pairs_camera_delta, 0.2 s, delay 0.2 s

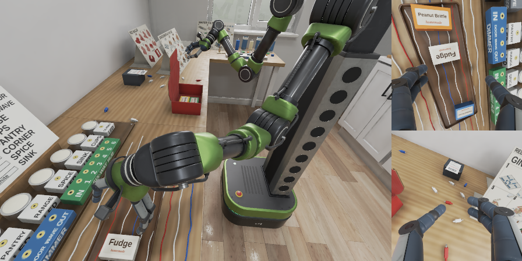R -45 -500 1140, -87 37 33, -18 -85 49, 40, tips 0 -29 146, 12 28 147, -12 28 146. L -174 185 401, -36 77 52, -89 -46 6, 109, tips 0 63 145, 12 -62 147, -12 -62 147. Base. Camera 506, 4 -79 -62

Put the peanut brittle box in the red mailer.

R: position x=+0 y=+0 z=+0 grip=+1 thumb thumb_x=+0 thumb_y=+0 thumb_z=+0 index index_x=+0 index_y=+0 index_z=+0 middle middle_x=+0 middle_y=+0 middle_z=+0 | L: position x=-5 y=+75 z=-104 rotation rx=-9.3 ry=+0.4 rz=-15.3 thumb thumb_x=+0 thumb_y=+1 thumb_z=+0 index index_x=+0 index_y=-1 index_z=+0 middle middle_x=+0 middle_y=+0 middle_z=+0 | base forward=+0 left=+0 turn_left=+0.0
